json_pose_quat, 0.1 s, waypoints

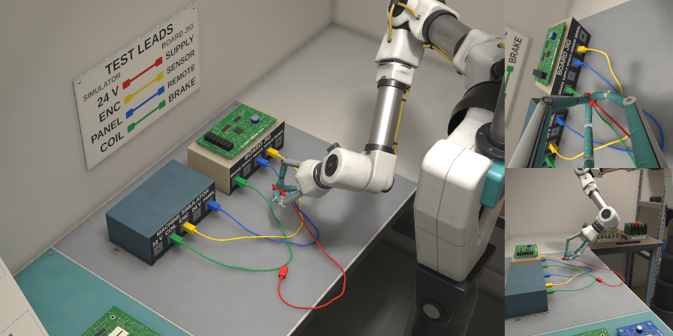R 498 -200 76, 67 -21 -71, -67 22 -71, 6, tips 0 -3 196, 11 5 200, -12 6 199. Base. Camera -284 1001 1407, 44 -61 -66, -81 -59 1
{"arm": {"position": [0.498, -0.200, 0.076], "rotation": [0.228, -0.542, 0.748, -0.307], "gripper": 0.006, "thumb": [0.000, -0.003, 0.196], "index": [0.011, 0.005, 0.200], "middle": [-0.012, 0.006, 0.199]}, "base": [0.000, 0.000, 0.000]}

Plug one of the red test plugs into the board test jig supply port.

{"arm": {"position": [0.563, -0.239, 0.056], "rotation": [0.294, -0.639, 0.649, -0.292], "gripper": 0.021, "thumb": [0.000, 0.005, 0.193], "index": [-0.023, -0.004, 0.184], "middle": [0.021, -0.003, 0.184]}}
